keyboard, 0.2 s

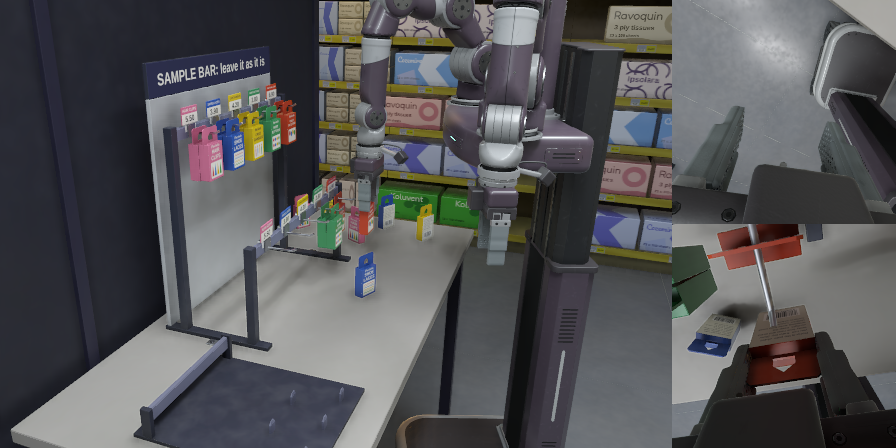R 87 483 1465, 0 100 0, 36 0 93, 52. L 278 411 989, 0 100 0, 1 0 100, 66. Base. Camera 1480, 0 35 94, 100 -1 0

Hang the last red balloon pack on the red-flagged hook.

R> x3
